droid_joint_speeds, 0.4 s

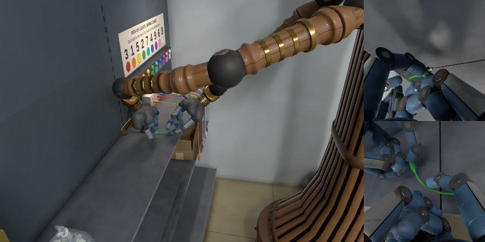R joints 21 45 -93 95 3 -53 -124, 731 198 1031, 69 44 -58, -49 -31 -82, 0, tips 0 25 138, 20 -2 178, 0 -24 91, -19 -1 179. L joints 33 74 -97 51 106 -80 -142, 795 236 1023, -21 -37 -91, 88 33 -34, 0, tips 0 -29 138, 13 3 160, 0 24 88, -13 0 160. Torso joints 553. Base. Camera 399 1190 1641, 24 -84 -48, -97 -24 -5

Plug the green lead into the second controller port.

[-0.40, 0.27, 0.28, -0.26, 0.61, -0.40, -0.04, 1.00, 0.000, 0.020, -0.035, 0.000, 0.000, 0.000, 0.000, 0.002, 0.028, 0.000, 0.000, 0.000, 0.00, 0.00, 0.00, 0.00, 0.00, 0.00, 0.00, 1.00, 0.000, 0.000, 0.000, 0.000, 0.000, 0.000, 0.000, 0.000, 0.000, 0.000, 0.000, 0.000, 0.000, 0.000, 0.000, 0.000]
